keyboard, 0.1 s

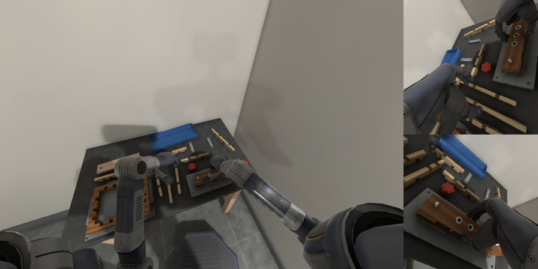R 68 611 302, 0 100 0, -33 0 94, 34, tips 15 22 124, 24 71 126, 7 71 125, -9 41 58, -21 40 53. L -140 564 288, 0 100 0, -44 0 -90, 60, tips 15 -10 124, 23 -84 126, 6 -84 126, -10 -41 66, -22 -39 60. Base. Camera 672, 0 74 67, 100 0 0

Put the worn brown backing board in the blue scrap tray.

R> r5 x15 ring -1 1 -1 L> z8
